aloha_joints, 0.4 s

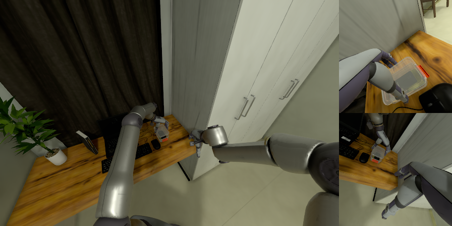R joints -30 38 119 -109 13 97, 492 80 240, 0 0 -100, 83 56 0, 106, tips 16 -12 136, 28 115 137, 6 116 138, -18 116 134. L joints 20 60 49 19 46 -73, 657 399 86, -1 0 -100, -79 61 0, 94, tips 17 8 137, 27 -103 138, 6 -103 138, -16 -102 134. Camera 48 37 803, 72 34 -61, 43 -90 0
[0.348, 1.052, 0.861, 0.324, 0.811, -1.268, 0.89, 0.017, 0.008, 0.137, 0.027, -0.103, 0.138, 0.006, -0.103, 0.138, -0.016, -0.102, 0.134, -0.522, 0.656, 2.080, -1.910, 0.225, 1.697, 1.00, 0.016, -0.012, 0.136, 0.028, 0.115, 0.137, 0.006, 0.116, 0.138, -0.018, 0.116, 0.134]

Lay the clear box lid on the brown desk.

[0.278, 1.057, 0.905, 0.323, 0.791, -1.281, 0.75, 0.016, -0.006, 0.140, 0.027, -0.096, 0.139, 0.005, -0.099, 0.138, -0.016, -0.099, 0.134, -0.522, 0.656, 2.079, -1.909, 0.225, 1.696, 1.00, 0.016, -0.012, 0.136, 0.028, 0.115, 0.137, 0.006, 0.116, 0.138, -0.018, 0.116, 0.134]
